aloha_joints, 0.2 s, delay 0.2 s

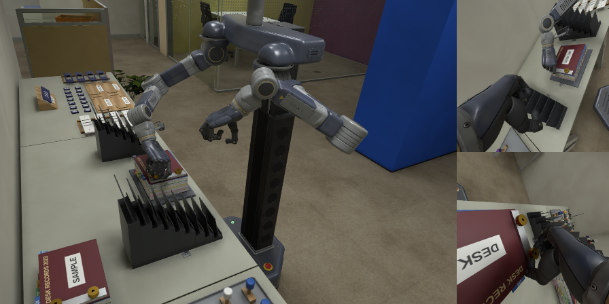R joints 17 57 -84 76 86 -57 -79, 449 88 98, 29 17 -94, -51 86 0, 10, tips 17 29 106, 18 64 107, 6 45 63, -10 43 56, -22 42 51. L joints 105 75 -64 128 103 -83 -13, 312 293 317, 0 -1 -100, -81 59 0, 23, tips 17 -20 106, 17 -73 108, 6 -43 74, -10 -40 66, -21 -39 60. Torso joints 625. Base. Camera 745 1070 795, -45 -74 -49, -87 48 6
[1.831, 1.304, -1.122, 2.240, 1.791, -1.452, -0.228, 0.24, 0.017, -0.020, 0.106, 0.017, -0.073, 0.108, 0.006, -0.043, 0.074, -0.010, -0.040, 0.066, -0.021, -0.039, 0.060, 0.294, 1.002, -1.468, 1.330, 1.503, -0.993, -1.371, 0.11, 0.017, 0.029, 0.106, 0.018, 0.064, 0.107, 0.006, 0.045, 0.063, -0.010, 0.043, 0.056, -0.022, 0.042, 0.051, 0.625, 0.000, 0.000, 0.000]

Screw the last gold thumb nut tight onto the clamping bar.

[1.831, 1.304, -1.122, 2.240, 1.791, -1.452, -0.228, 0.24, 0.016, -0.021, 0.107, 0.017, -0.073, 0.108, 0.006, -0.044, 0.074, -0.010, -0.040, 0.066, -0.021, -0.039, 0.060, 0.344, 0.844, -1.490, 1.592, 0.723, -0.941, -0.356, 0.00, 0.018, 0.033, 0.104, 0.019, 0.057, 0.105, 0.006, 0.045, 0.063, -0.010, 0.043, 0.056, -0.022, 0.042, 0.052, 0.625, 0.000, 0.000, 0.000]
